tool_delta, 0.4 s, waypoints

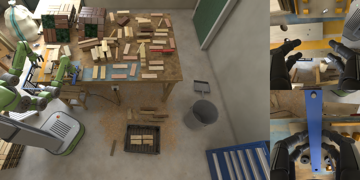R -611 1299 822, 0 100 0, -100 0 -2, 28, tips 18 -22 146, 18 22 146, -18 23 146, -18 -21 146. L -944 1206 896, 0 100 -1, -3 -1 -100, 64, tips 19 40 147, 18 -40 147, -18 -41 147, -18 40 146. Base. Camera 2091, 1 89 45, 100 -2 0

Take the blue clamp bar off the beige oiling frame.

R500495482500500500512t500494500i500506500m500506500r500493500 L596491504501500519477t500487500i500512500m500512500r500488500 B500500500
